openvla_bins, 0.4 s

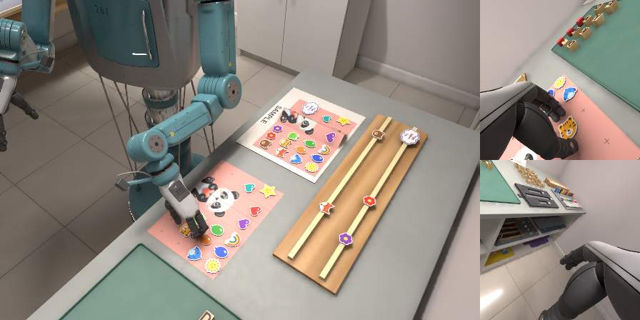R -541 -72 900, 0 68 73, -32 69 -65, 96, tips 15 -12 123, 21 106 124, 4 106 125. L -129 161 892, 0 68 73, -78 -46 43, 42, tips 15 -18 124, 21 -75 125, 5 -75 126. Base. Camera 781, 0 -68 -73

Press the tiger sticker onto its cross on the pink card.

128 128 128 128 128 128 255 128 128 128 128 128 128 128 128 128 118 118 129 128 128 128 112 128 128 128 128 128 128 128 128 128 128 128 128
